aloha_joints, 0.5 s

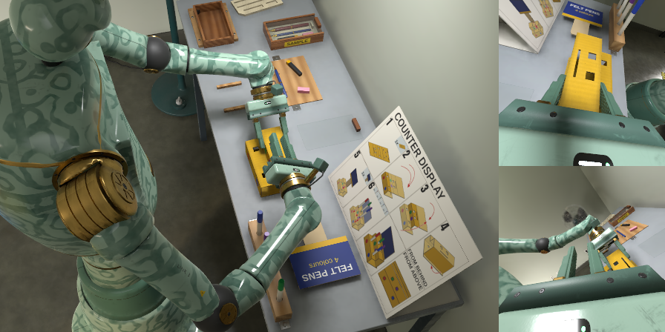R joints 28 32 -42 88 146 -57 132, 454 -38 247, 13 99 0, 87 -12 -48, 22. L joints 39 15 -35 52 113 -89 114, 494 76 80, -8 -80 -59, -100 9 1, 59. Torso joints 438. Base. Camera 113 -744 1268, 20 53 -82, 94 -35 0
[0.684, 0.263, -0.613, 0.905, 1.965, -1.547, 1.987, 0.53, 0.490, 0.551, -0.733, 1.541, 2.548, -0.990, 2.301, 0.20, 0.438, 0.000, 0.000, 0.000]

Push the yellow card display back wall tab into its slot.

[0.683, 0.256, -0.609, 0.882, 1.961, -1.540, 1.962, 0.67, 0.490, 0.550, -0.733, 1.540, 2.548, -0.991, 2.300, 0.20, 0.438, 0.000, 0.000, 0.000]
